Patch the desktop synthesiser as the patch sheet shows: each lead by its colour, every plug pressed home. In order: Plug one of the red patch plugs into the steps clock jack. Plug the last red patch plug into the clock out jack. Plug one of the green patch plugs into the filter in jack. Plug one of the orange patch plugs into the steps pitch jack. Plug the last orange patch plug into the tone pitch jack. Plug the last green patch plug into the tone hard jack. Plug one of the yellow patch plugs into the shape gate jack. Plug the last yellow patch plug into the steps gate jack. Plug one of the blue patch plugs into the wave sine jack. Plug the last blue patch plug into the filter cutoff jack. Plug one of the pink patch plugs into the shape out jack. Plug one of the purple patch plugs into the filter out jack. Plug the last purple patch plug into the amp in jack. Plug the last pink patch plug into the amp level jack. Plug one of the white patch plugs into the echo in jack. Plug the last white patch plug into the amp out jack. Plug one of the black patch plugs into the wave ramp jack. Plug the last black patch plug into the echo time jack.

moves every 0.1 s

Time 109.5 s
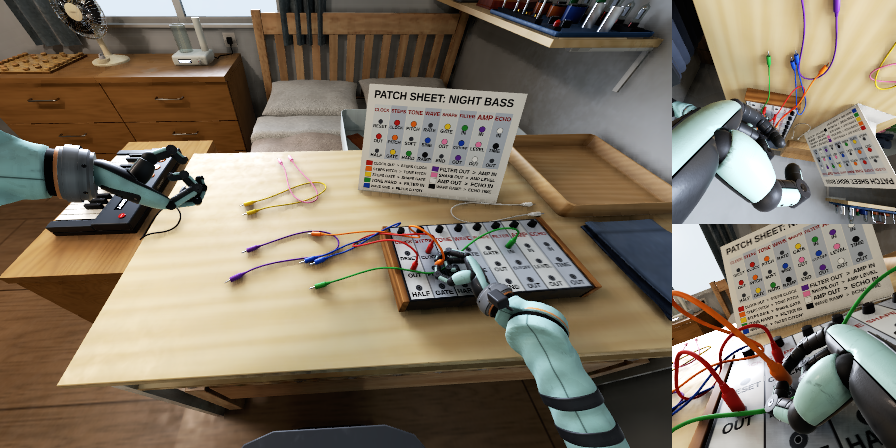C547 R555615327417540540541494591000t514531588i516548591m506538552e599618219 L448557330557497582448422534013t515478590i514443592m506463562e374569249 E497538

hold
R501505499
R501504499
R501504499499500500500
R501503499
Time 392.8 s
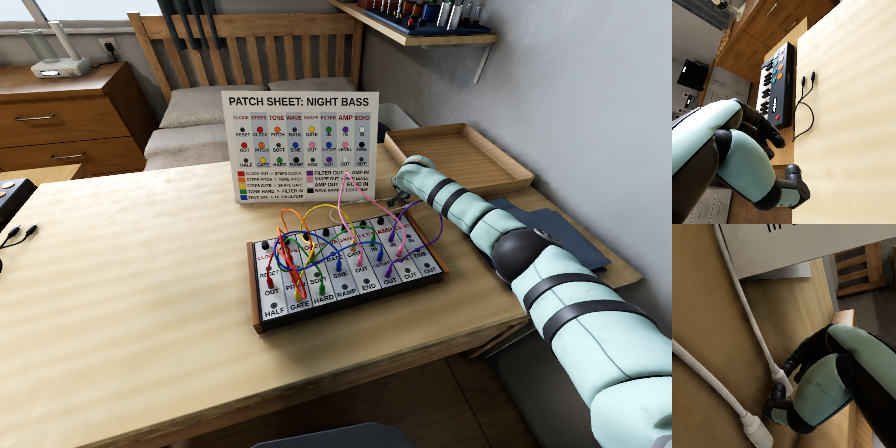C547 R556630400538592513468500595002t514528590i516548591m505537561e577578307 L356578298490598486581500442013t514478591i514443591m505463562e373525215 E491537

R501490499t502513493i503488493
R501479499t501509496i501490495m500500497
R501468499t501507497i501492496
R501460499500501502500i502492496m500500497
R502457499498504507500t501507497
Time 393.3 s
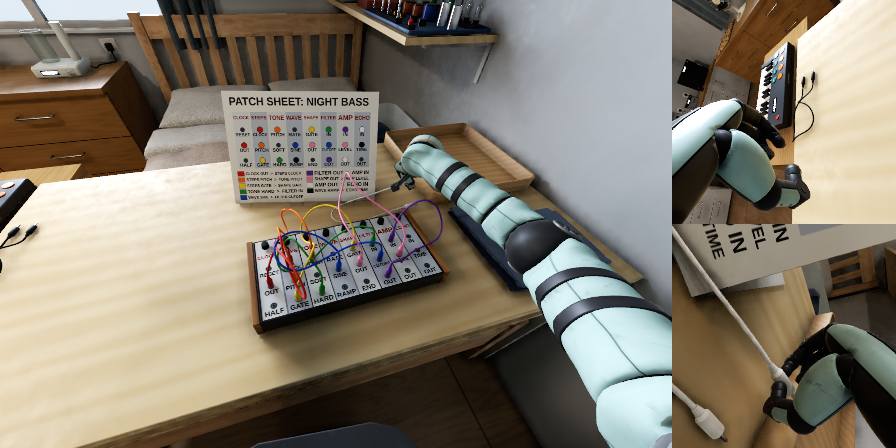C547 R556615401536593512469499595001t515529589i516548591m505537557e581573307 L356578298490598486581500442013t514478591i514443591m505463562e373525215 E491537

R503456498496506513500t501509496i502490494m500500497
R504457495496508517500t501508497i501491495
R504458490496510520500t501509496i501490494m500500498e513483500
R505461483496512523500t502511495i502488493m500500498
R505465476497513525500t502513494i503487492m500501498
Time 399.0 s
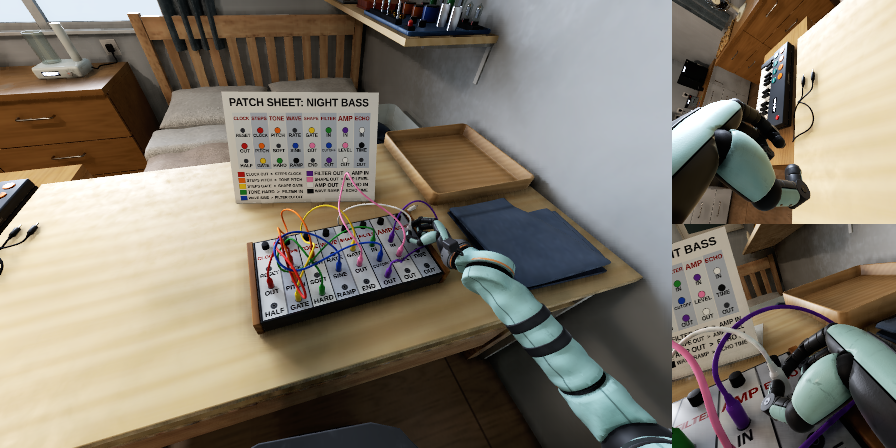C547 R547614352420546539541494591001t517529590i515548592m505538553e609610250 L356578298490598486581500442013t514478591i514443591m505463562e373525216 E491537

Rt502517491
hold
hold
hold
hold
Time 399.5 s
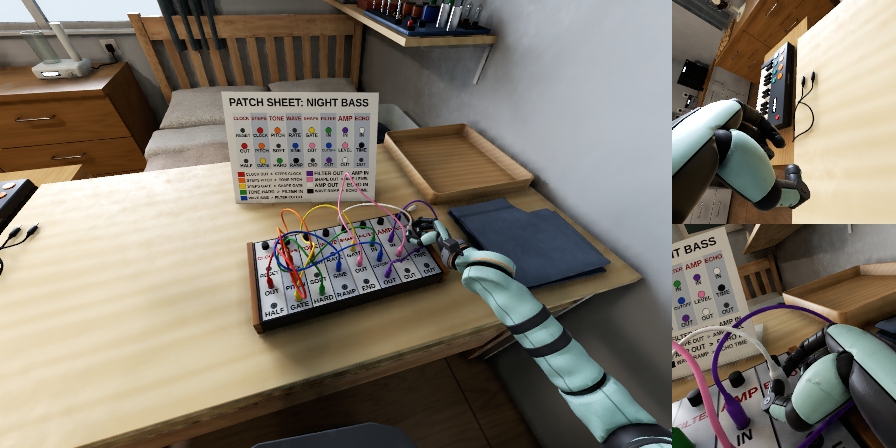C547 R547614351420546539541494591001t517529590i515548592m505538553e609610250 L356578298490598486581500442013t514478591i514443591m505463562e373525216 E491537

R502500498
R503500497
R503501497
R502502498
R502503498
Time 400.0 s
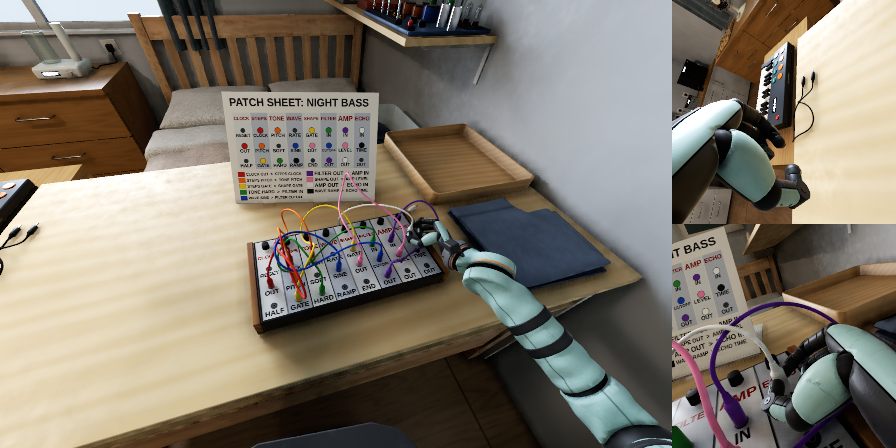C547 R547614351420545539541494591001t517529590i515548592m505538553e609610250 L356578298490598486581500442013t514478591i514443591m505463562e373525216 E491537

R502503498
hold
R501502498t501516491i505482486
hold
hold
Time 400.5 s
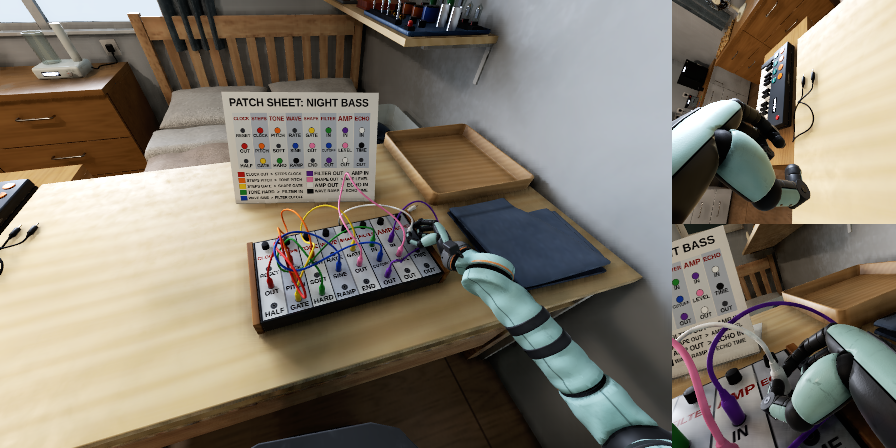C547 R547615351420545539541494591001t517530590i515548592m505538553e609610250 L356578298490598486581500442013t514478591i514443591m505463562e373525216 E491537

R501503498
R501505498
R501507498
R501508498
R501507498
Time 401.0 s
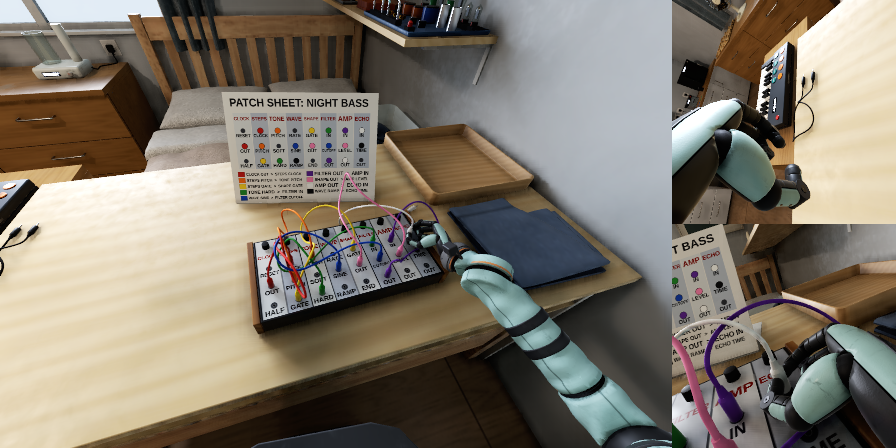C547 R547617352420545539541494591001t518530590i515548591m505538553e609610250 L356578298490598486581500442013t514478591i514443591m505463562e373525216 E491537

R501506498
hold
Rt499515492
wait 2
R500505498
hold
R500506498t500517490i504483488
hold
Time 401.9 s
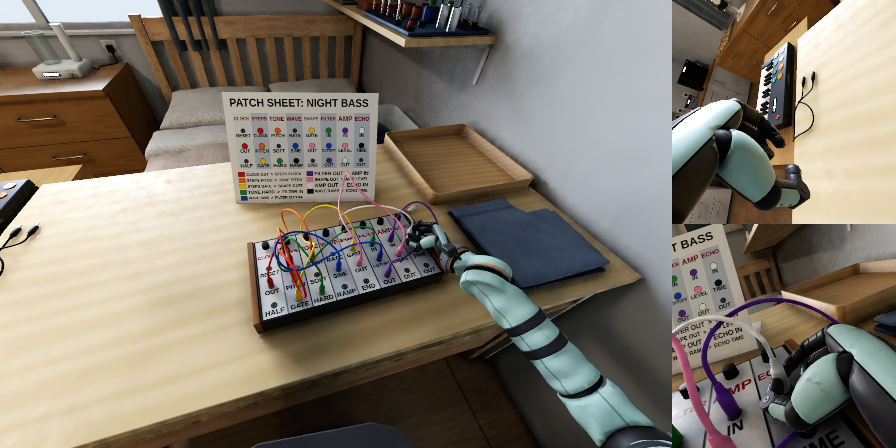C547 R547617352420545539541494591001t518530590i515548591m505538553e609611250 L356578298490599486581500442013t514478591i514443591m505463562e373525217 E491537

hold
R501504499t499513493i503486492
R501502499t500504498i501495498
R501500498t500499500i499500500
R502497497t500498500i500501500
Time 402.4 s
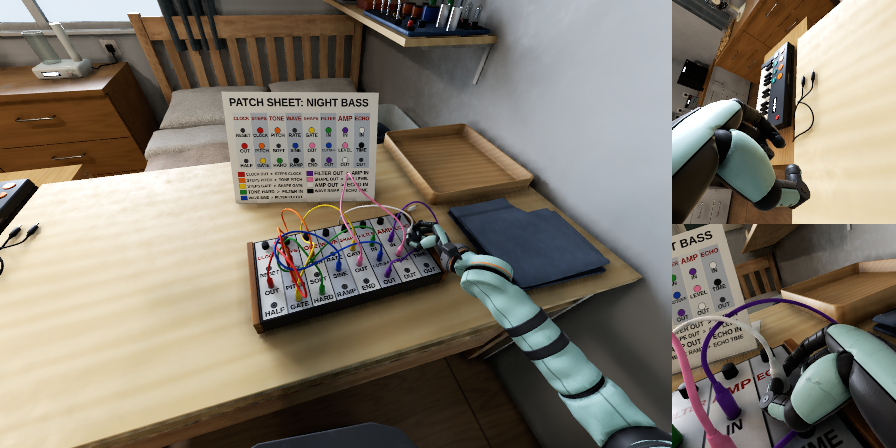C547 R547617351420546539541494591002t518529590i515550592m505538553e609610249 L356578298490598486581500442013t514478591i514443591m505463562e373525216 E491537

R505491496t500498500i500501500
R507484495t500497500i500502499
R508479495t499494501i499506500m500500501
R508476496t498495501i499506500m500499505
R508475498t497497501m500498506e514486506
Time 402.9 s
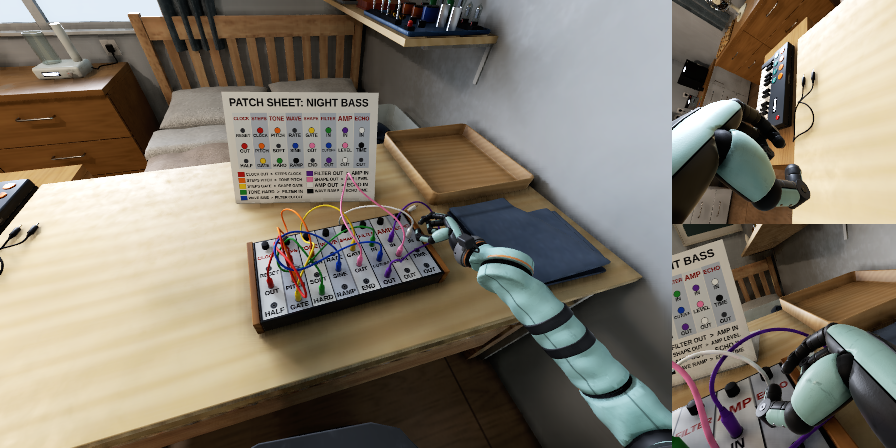C547 R551607350420546539541495591010t517523590i514555592m505537555e613606249 L356578298490598486581500442013t514478591i514443591m505463562e373525216 E491537

R507476501500499500500i500502500m500499506
R506475503499498498500t498499500m500500505
R506474504498496495500
R508475507496493491500m500500502
R508476512494490487500m500500501
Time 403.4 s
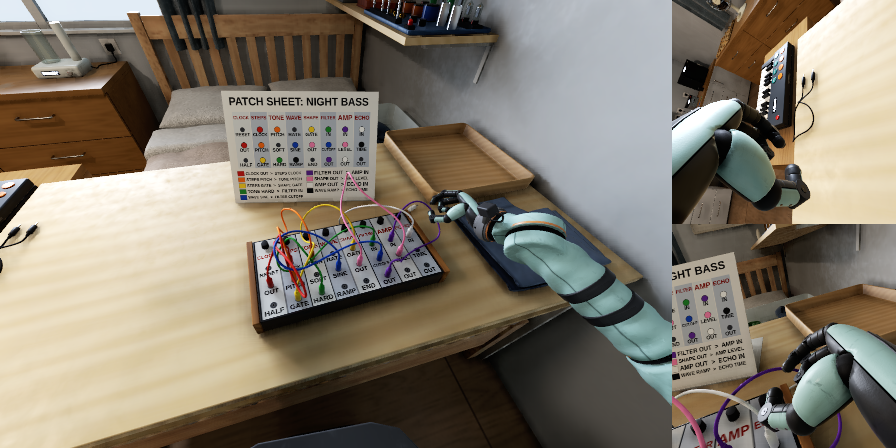C547 R555594352423556530532495594012t515522591i514557592m505536562e623591258 L356578298490598486581500442013t514478591i514443591m505463562e373525216 E491537

R507479517494488484500m500500501
R508483521494486481500
R508486524495485479500
R506488525496485477500
R504491525498484476500
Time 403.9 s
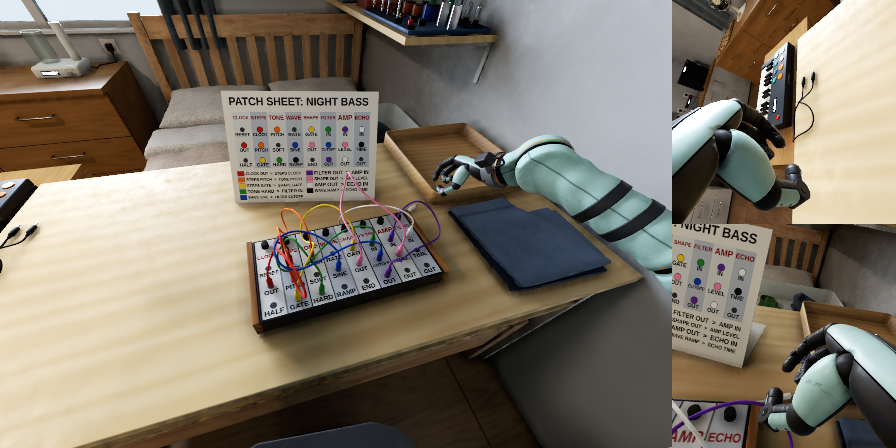C547 R559588365446584505504496600012t515522591i514557592m505536562e624566277 L356578298490598486581500442013t514478591i514443591m505463562e373525216 E491537

R503493525499482475500
R503496525501482475500
R502499525503483475500
R502504523505484475500
R502508522506484476500
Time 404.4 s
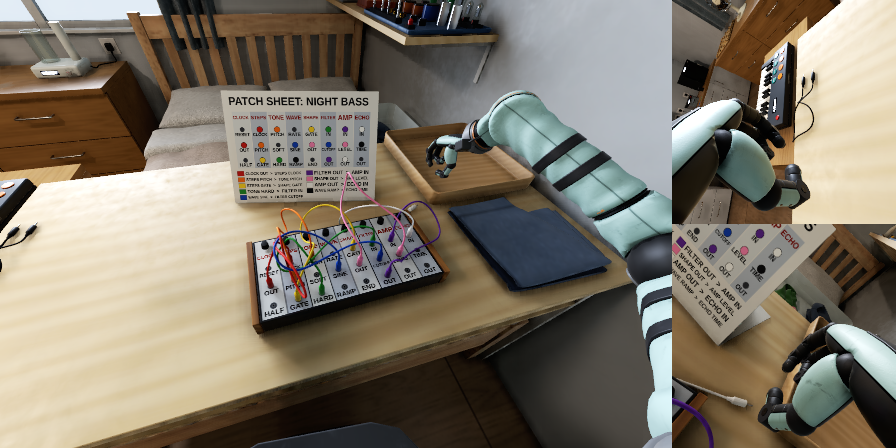C547 R562589379491600498469499595012t515522591i514557592m505536562e610562294 L356578298490598486581500442013t514478591i514443591m505463562e373525215 E491537

R501513518507484478500
R500518514508485480500
R500522510509487483500
R499524506508489486500
R499525503506492490500
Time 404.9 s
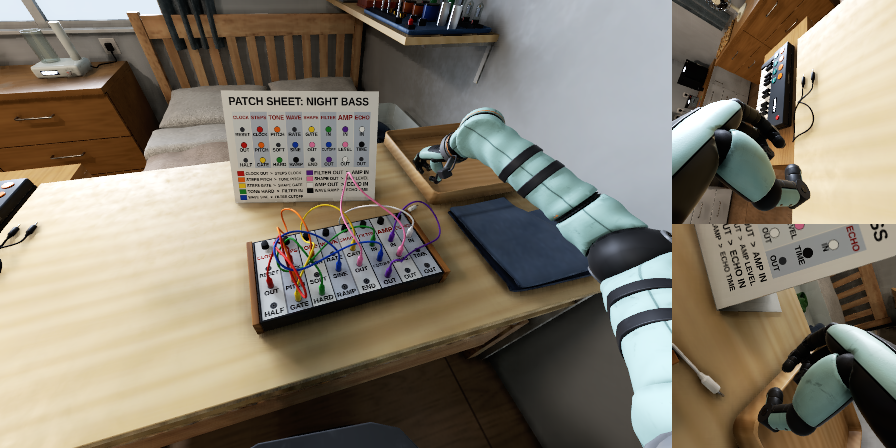C547 R562601386522597514445500584012t515522591i514557592m505536562e603567298 L356578298490598486581500442013t514478591i514443591m505463562e373525215 E491537

R500526502504495494500
R500525501503498497500
R500525500
R500525500
R500525500500500500500
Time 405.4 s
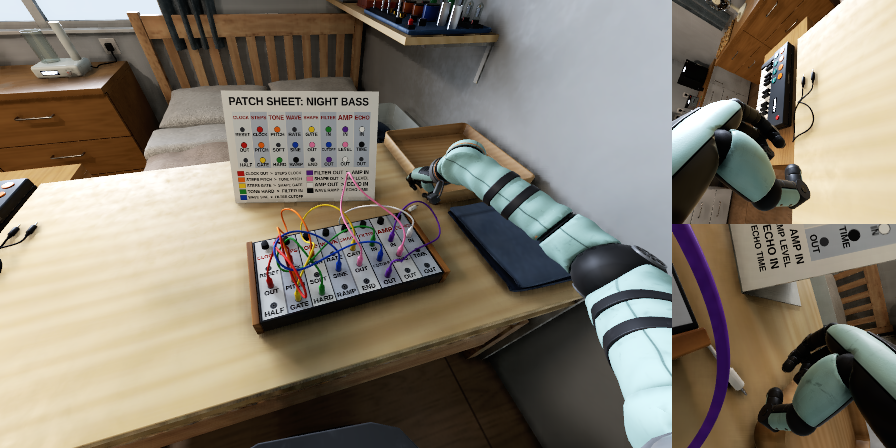C547 R562616387525595518443500582012t515522591i514557592m505536562e602574297 L356578298490598486581500442013t514478591i514443591m505463562e373525215 E491537

R499521499
R500517499
R500512499
R500508499
hold
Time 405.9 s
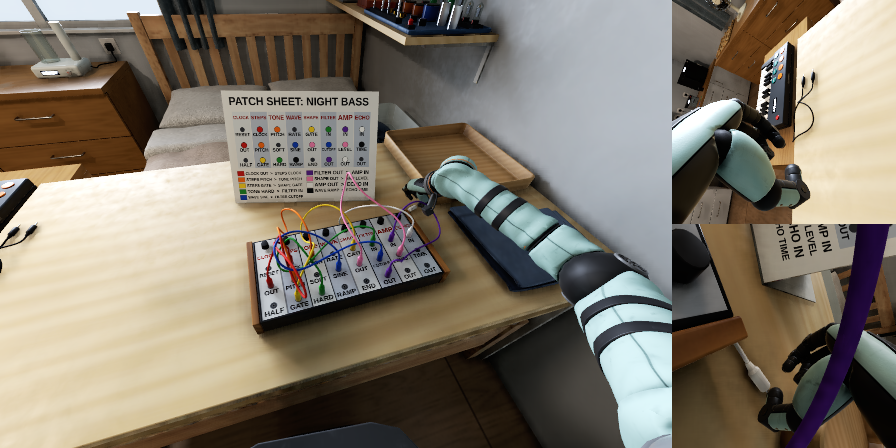C547 R562624387526595518443500582012t515522591i514557592m505536562e600578297 L356578298490598486581500442013t514478591i514443591m505463562e373525215 E491537

R501500499
hold
hold
R499498498500499501500
R498499496
R498502496500499501500
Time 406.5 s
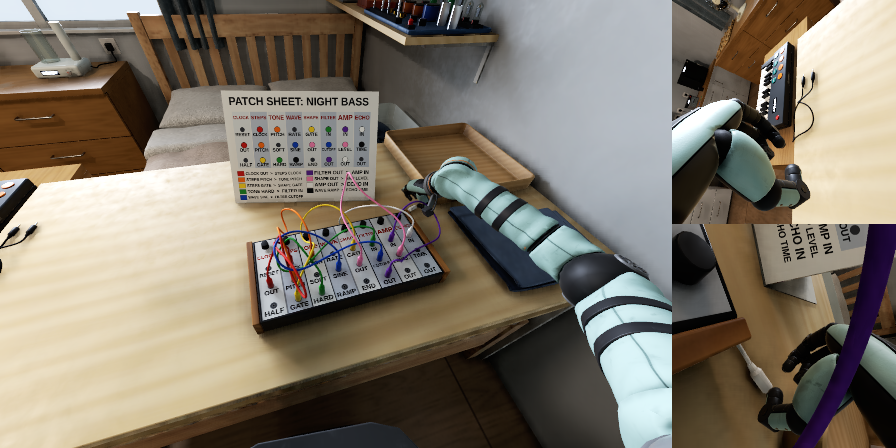C547 R561624387525595518442500581012t515522591i514557592m505536562e600579296 L356578298490598486581500442013t514478591i514443591m505463562e373525215 E491537

R499505497
R499507498500499500500
R500508498
R500507499
R500506499
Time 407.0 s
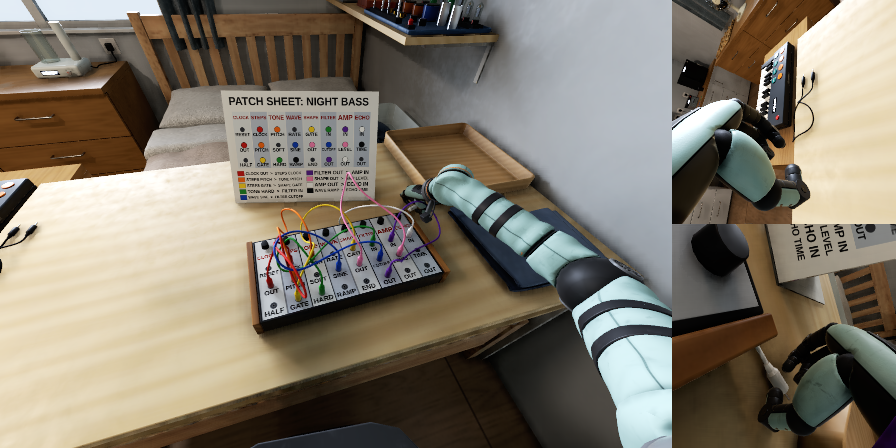C547 R561629386524595518441500581012t515522591i514557592m505536562e599581296 L356578298490598486581500442013t514478591i514443591m505463562e373525215 E491537

R500503499
R501501499
hold
hold
Rt500503500i500497500
Rt500505500i500495500
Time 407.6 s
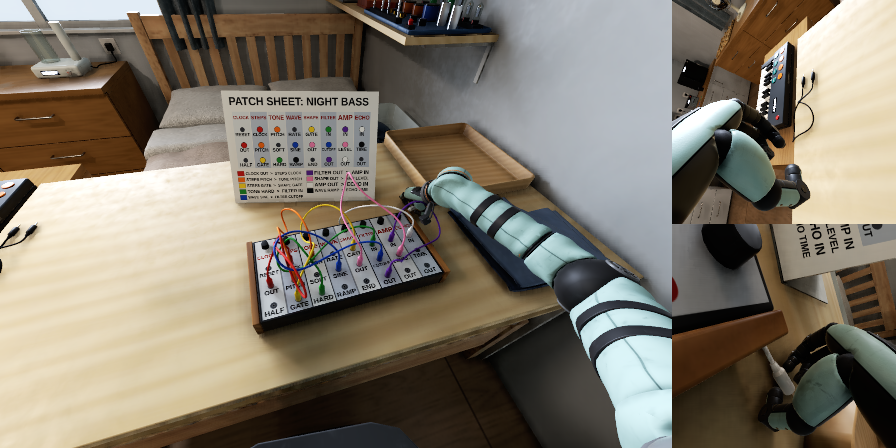C547 R561630386524595518441500581010t515523591i514555592m505536562e599581296 L356578298490598486581500442013t514478591i514443591m505463562e373525215 E491537

Ri500495500
Ri501495500
Ri501495500
Rt500501500i501495500
Rt500502500i500495500
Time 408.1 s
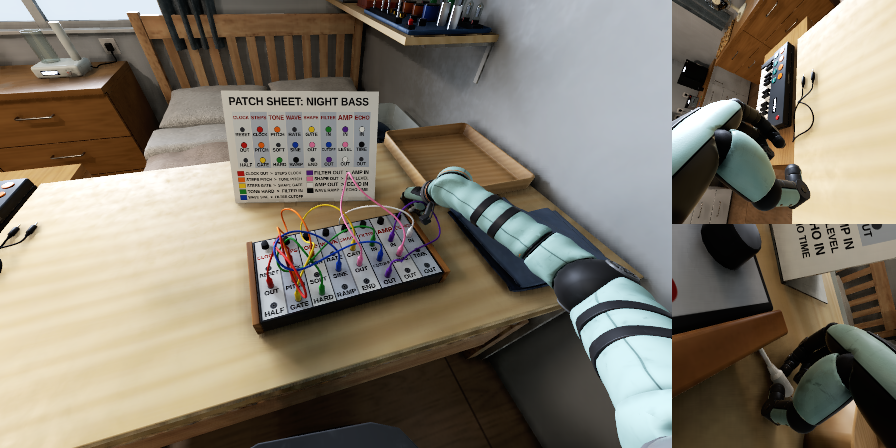C547 R561630386524595518441500581003t515527591i516549592m505536562e599581296 L356578298490598486581500442013t514478591i514443591m505463562e373525215 E491537

Rt500502498i500497498
Rt501509494i502491493m500500498
Rt502516490i503485489m500500497
Rt502517490i503485489
Rt502515493i502486492m500500497
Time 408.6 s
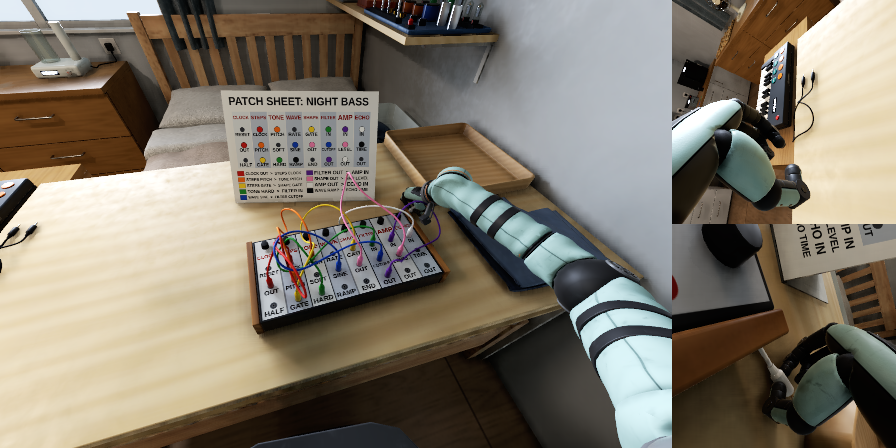C547 R561630386524595518441500581001t515528589i516548591m505537560e599581296 L356578298490598486581500442013t514478591i514443591m505463562e373525215 E491537

Rt501510496i501490495m500500497
Rt501508497i501491496
Rm500500497
hold
hold
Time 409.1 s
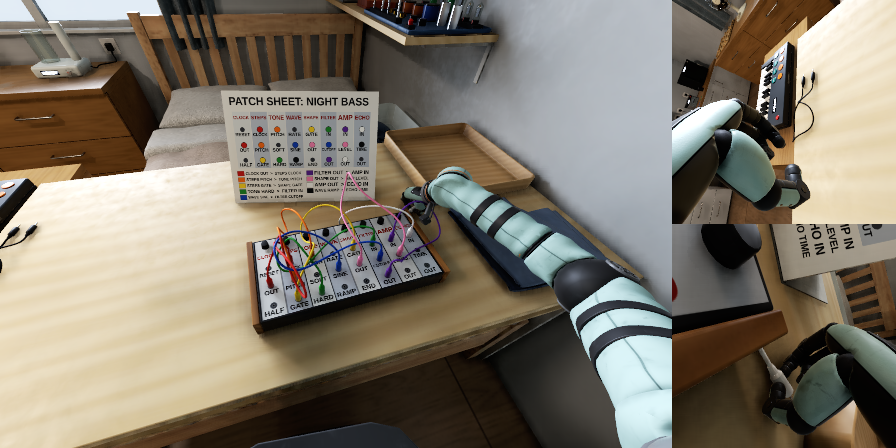C547 R561630386524595518441500581001t515528590i516547592m505537555e599581296 L356578298490598486581500442013t514478591i514443591m505463562e373525215 E491537

R500489499m500500498
R501477499
R501466499
R502457499m500501499
R502453498499500501500
